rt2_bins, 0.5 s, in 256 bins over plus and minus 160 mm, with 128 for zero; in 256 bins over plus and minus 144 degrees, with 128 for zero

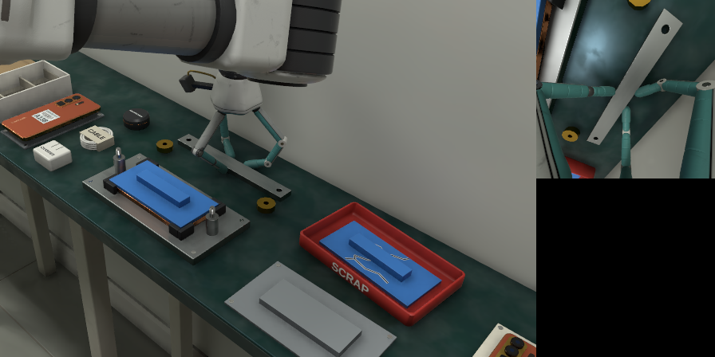R 608 10 -21, 0 0 -100, 100 3 0, 34, tips 0 -25 167, 19 12 166, -19 12 166. Base. Camera -36 -615 623, 62 53 -58, 68 -73 6

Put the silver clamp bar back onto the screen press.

0 128 127 141 128 128 128 227 128 128 128 129 127 128 128 128 128 128 128 128
